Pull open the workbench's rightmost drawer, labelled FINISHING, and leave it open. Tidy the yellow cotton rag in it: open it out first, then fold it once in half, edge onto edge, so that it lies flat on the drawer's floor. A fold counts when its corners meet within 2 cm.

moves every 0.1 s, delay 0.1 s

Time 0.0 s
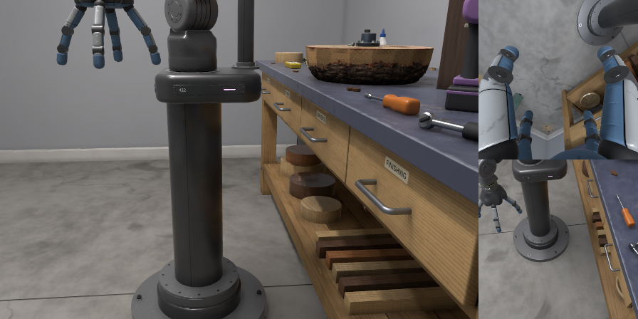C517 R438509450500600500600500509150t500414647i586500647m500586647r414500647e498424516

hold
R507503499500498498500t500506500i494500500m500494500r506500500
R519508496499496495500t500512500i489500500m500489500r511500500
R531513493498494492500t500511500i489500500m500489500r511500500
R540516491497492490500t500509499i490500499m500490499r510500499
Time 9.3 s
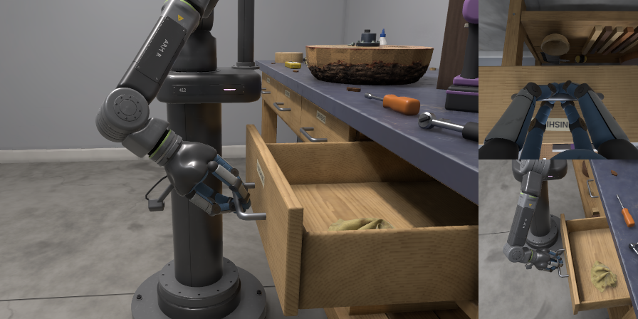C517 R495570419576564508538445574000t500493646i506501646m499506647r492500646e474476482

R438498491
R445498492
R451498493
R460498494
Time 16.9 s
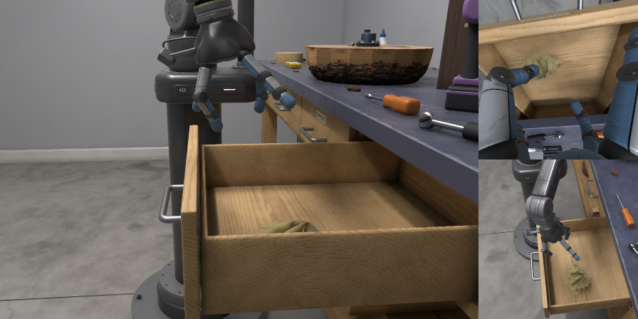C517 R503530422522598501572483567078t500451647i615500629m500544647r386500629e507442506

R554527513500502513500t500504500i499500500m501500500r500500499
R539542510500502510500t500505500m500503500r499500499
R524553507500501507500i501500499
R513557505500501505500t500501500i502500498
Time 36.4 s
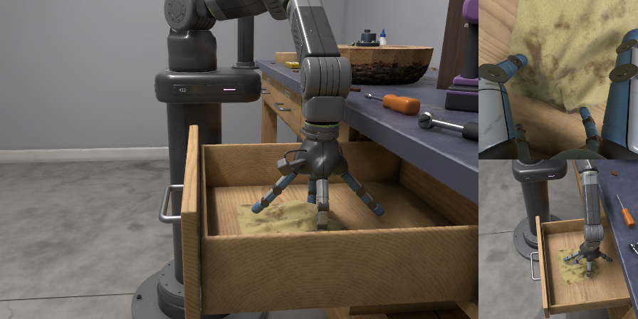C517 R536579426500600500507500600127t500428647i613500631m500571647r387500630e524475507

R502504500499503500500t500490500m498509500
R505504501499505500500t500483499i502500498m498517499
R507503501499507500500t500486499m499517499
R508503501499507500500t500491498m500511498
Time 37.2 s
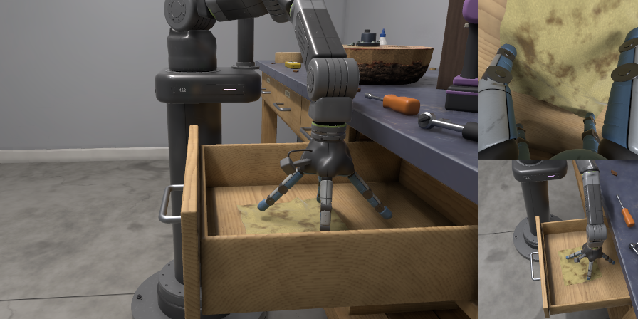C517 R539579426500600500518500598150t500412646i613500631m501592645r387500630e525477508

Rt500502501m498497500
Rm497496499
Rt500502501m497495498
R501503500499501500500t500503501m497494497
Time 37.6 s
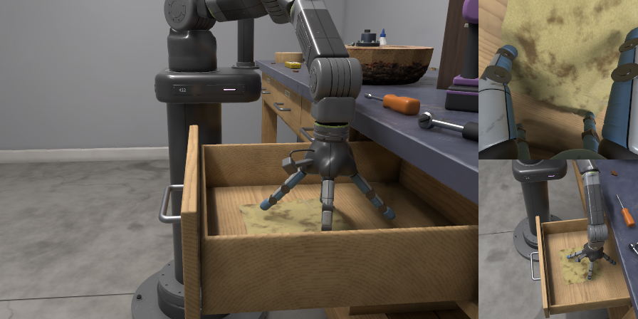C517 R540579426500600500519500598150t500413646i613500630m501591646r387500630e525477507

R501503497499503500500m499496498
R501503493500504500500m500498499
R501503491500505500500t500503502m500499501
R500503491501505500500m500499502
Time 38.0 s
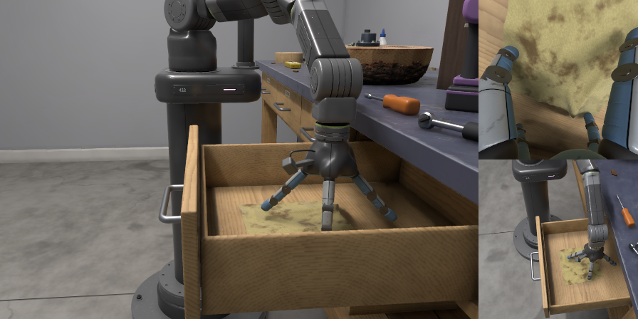C517 R540580425500600498522502598150t500414646i613500630m499587643r387500630e525477507

Rm501498503
R499503498m501497503
R499503500501501500500t500501500m501496503
Rm500496503
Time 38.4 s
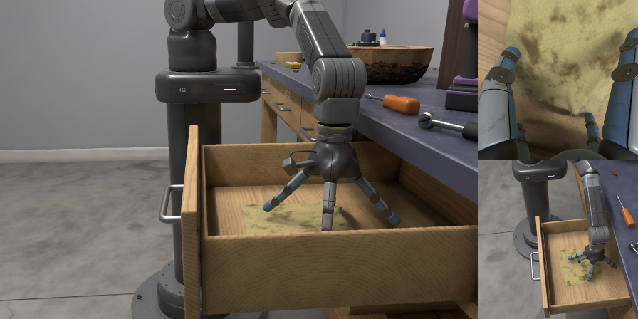C517 R540579423500600498526502597150t500416648i613500630m499588644r387500630e524479506

Rt500500499m500495503
R500498500t500501500i501500499m500491503
R500490501t500507500m500487502
R500480502501501501500t500512500m500486501
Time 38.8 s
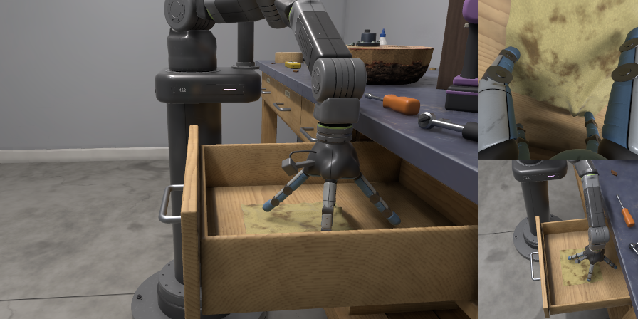C517 R540579423500600499526501596150t500416647i613500630m500587646r387500630e523479505

R501475508502504500500m500489499
R502476514502507500500t500507499m500490499
R503485521501510500500t500505500m500489500
R505493524500512501500t500505500m500488500
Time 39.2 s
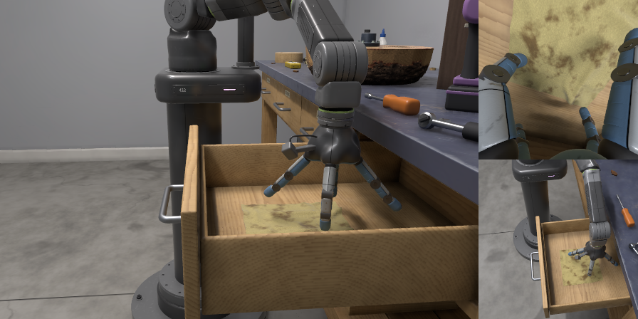C517 R541572425500600501530499595126t500428647i613500631m500570646r387500630e525474508

R505499525500513501500t500506500m500488500
R505500526500513500500t500508500m500488500
R504501526500513500500t500508500m500488500
R505501527500513500500t500508500m500488500
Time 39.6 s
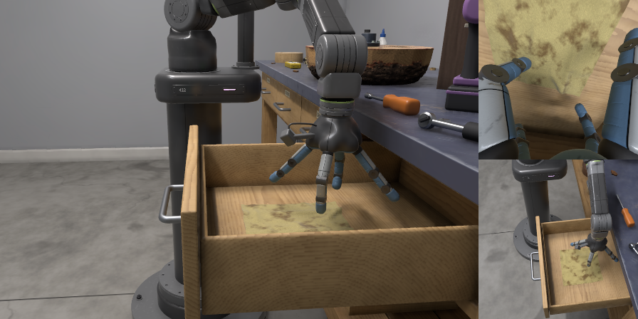C517 R543570434500600500545500590104t500436647i613500631m500556646r387500630e530469515

R505501526500512501500t500508500m500488500
R505501525501512501500t500508500m500488500
R504501522501511500500t500508500m500488500
R503501518500509500500t500511500m500488500
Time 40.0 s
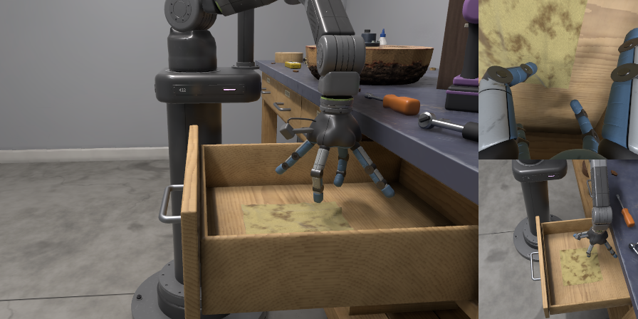C517 R545570443500600501558500582079t500446647i613500631m500542647r387500630e534465523

R502501511t500512500m500488500
R501500505500502500500t500512500m500489500
Rt500513500m500495500
Rt500513500m500496500
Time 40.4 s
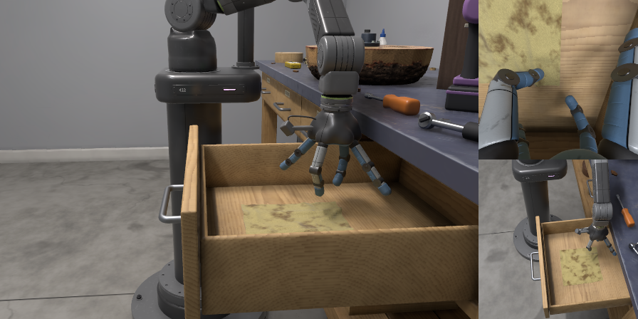C517 R546571448500600501564500576048t500462647i613500631m500526647r387500630e536463527

Rt500510500m500499500
Rt500510496i501500499m500484493r501500500
Rt500503500i502500498m500499500r499500499
Rt500505498i501500499m500494498r499500499
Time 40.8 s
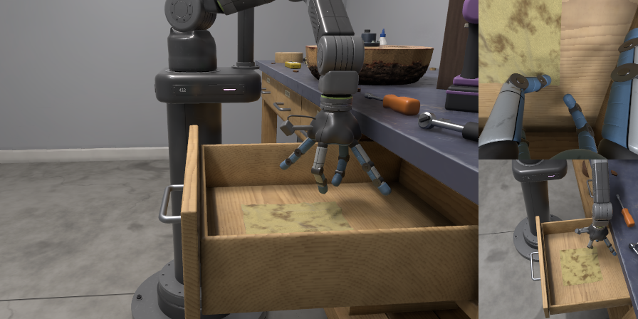C517 R546571448500600501564499576031t500474646i612500631m500522646r387500631e536463527

Rt500497502i502500498m500507503r496500497
Rt500500501i504500497
Rt500499501
Ri502500498
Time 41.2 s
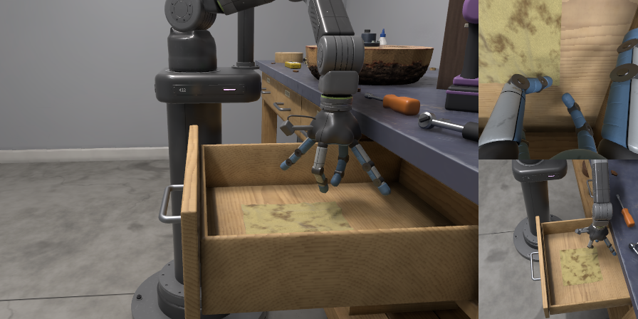C517 R546571448500600501564499576030t500475646i612500631m500522646r387500630e536463526

Ri501500499
hold
R501503500
R504511497
R506519495
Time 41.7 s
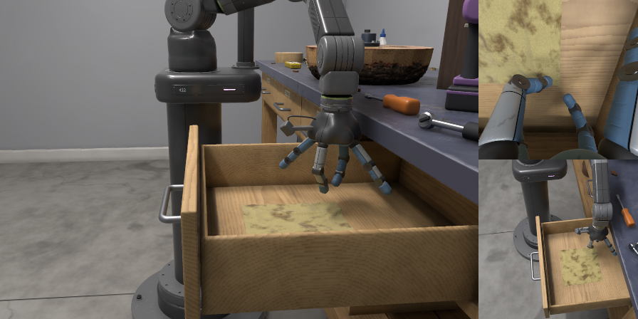C517 R546571448500600501564499577032t500476646i615500629m500524647r385500629e536463526

R505522496
R503519498
hold
hold
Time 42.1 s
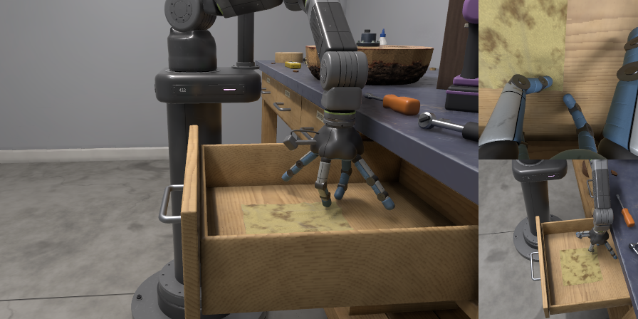C517 R548578446500600501564499577032t500476646i615500629m500524647r385500629e536469524

R499501500
hold
hold
hold
R500501500
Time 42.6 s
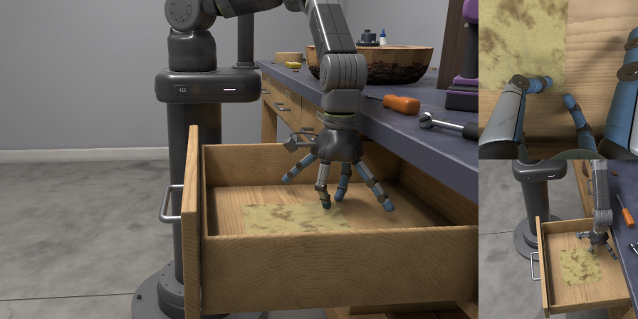C517 R548579446500600501564500577031t500477646i615500629m500524647r385500629e536469524

R500502500
R500504500
hold
Rt500499501
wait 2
Rt500502501m500496500
R499503500t500504501m500495500
R499503499t500504500m500495500
R498503498t500505500m500495500
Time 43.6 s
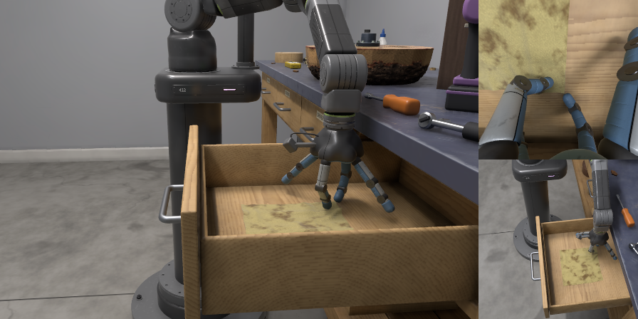C517 R547579446500600500564500576025t500480646i615500629m500521647r385500629e536470524

R498503498t500504500m500495500
R497503498t500504500m500495500
R497503498t500504501m500495500
R497503497t500504501m500495500
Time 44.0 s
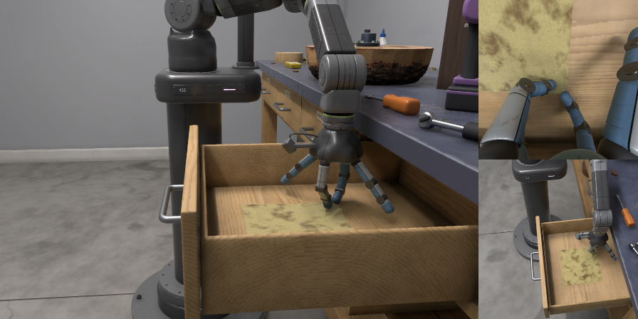C517 R547579445500600500564500577014t500486646i615500629m500515647r385500629e535470523

R497503497t500504501m500495500
R498503498t500504500m500495500
R498503498t500504500m500495500
R498503498t500504500m500495500
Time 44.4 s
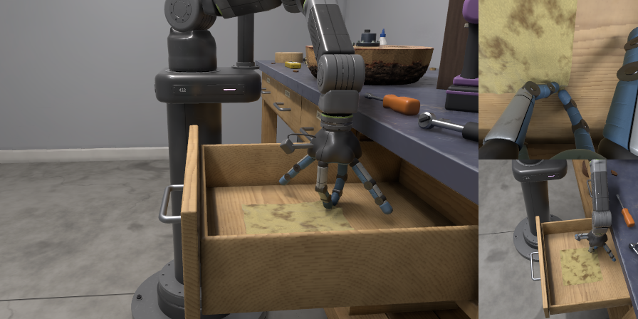C517 R546579444500600501564500576002t500492646i615500629m500510647r385500629e535470522

R497503498t500504501m500495500
Rt500504501m500495500
R498503499t500505500m500493501
R499503499m500491501
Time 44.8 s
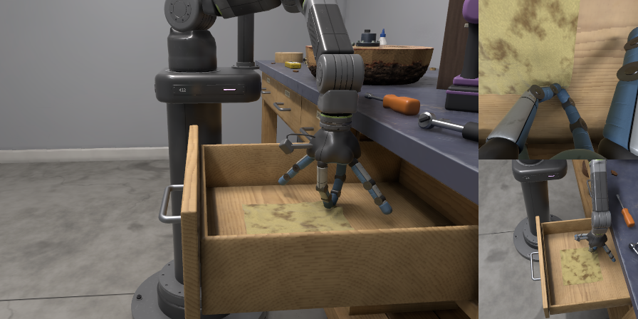C517 R545578443500600501564499577000t500496647i615500629m500508648r385500629e535470521

Rt500508496i499500501m500489494r501500501
Rt500516491i494500505m500480486r505500504
Rt500522486m499472479r506500505
Ri494500505m499472481r506500505
